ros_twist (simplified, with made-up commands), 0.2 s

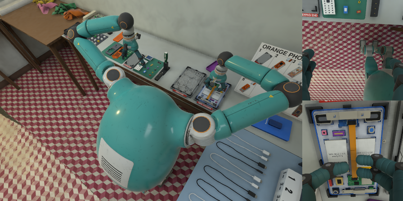R 467 -156 43, 1 0 -100, -1 100 0, 10, tips 0 -14 130, 12 13 131, -12 13 131. L 277 279 199, 0 0 -100, 0 -100 0, 126, tips 0 75 145, 12 -74 147, -12 -74 147. Base. Camera -213 -258 827, 42 38 -82, 59 -80 -6

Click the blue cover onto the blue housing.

right_twist: {linear: {x: 0.003, y: -0.099, z: -0.004}, angular: {x: 0.00, y: 0.02, z: 0.09}}
right_gripper: {position: 0.035}
right_thumb: {thumb_x: 0.000, thumb_y: -0.042, thumb_z: 0.005}
right_index: {index_x: 0.000, index_y: 0.042, index_z: 0.000}
right_middle: {middle_x: 0.000, middle_y: 0.042, middle_z: 0.000}
left_twist: {linear: {x: 0.000, y: 0.000, z: 0.000}, angular: {x: 0.00, y: 0.00, z: 0.00}}
left_gripper: {position: 0.126}
left_thumb: {thumb_x: 0.000, thumb_y: 0.000, thumb_z: 0.000}
left_index: {index_x: 0.000, index_y: 0.000, index_z: 0.000}
left_middle: {middle_x: 0.000, middle_y: 0.000, middle_z: 0.000}
cmd_vel: {linear: {x: 0.000, y: 0.000}, angular: {z: 0.00}}
